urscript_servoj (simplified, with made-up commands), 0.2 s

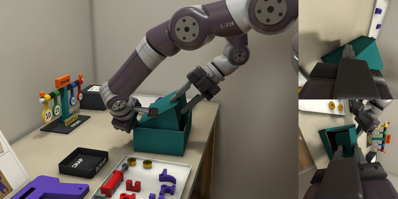R joints -20 34 54 100 0 -54 -80, 444 -49 958, 68 25 -69, 70 7 71, 36. L joints -7 102 -9 45 -117 -53 134, 584 -35 874, 4 -72 -69, -16 -69 71, 0. Torso joints 860. Base. Camera 241 855 1276, 30 -90 -31, -95 -31 0
right: servoj([-0.3503, 0.5887, 0.9508, 1.7379, -0.0010, -0.9488, -1.3923])
right: rq_move(156)
left: servoj([-0.1217, 1.7821, -0.1652, 0.7939, -2.0478, -0.9303, 2.3352])
left: rq_move(255)
set_torso([0.860])
set_base([0.000, 0.000, 0.0000])

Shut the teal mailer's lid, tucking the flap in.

right: servoj([-0.3533, 0.6714, 1.0212, 1.6681, 0.0017, -1.1327, -1.4052])
right: rq_move(158)
left: servoj([-0.1229, 1.7824, -0.1646, 0.7944, -2.0471, -0.9296, 2.3333])
left: rq_move(247)
set_base([0.000, 0.000, 0.0001])
